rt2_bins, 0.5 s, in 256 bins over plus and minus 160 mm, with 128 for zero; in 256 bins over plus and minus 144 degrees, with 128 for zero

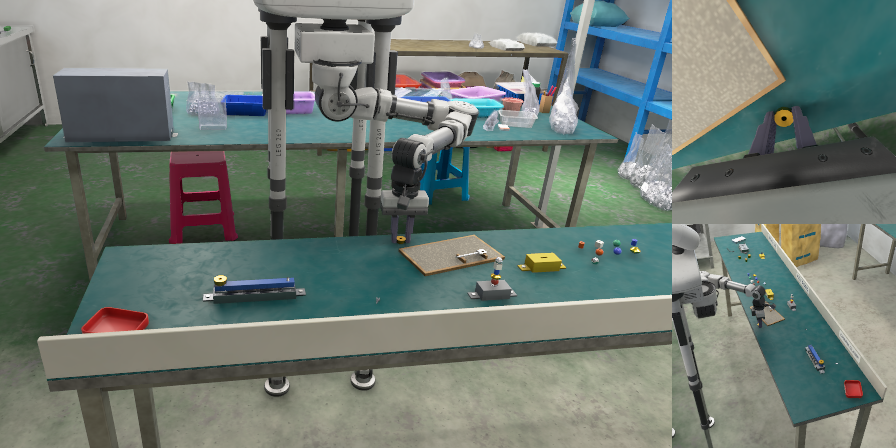R 548 132 865, 0 1 -100, -9 -100 -1, 24. Base. Camera 1729 -234 1502, -88 15 -44, 15 99 4

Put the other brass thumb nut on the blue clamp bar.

0 135 119 150 128 127 131 212 128 128 128
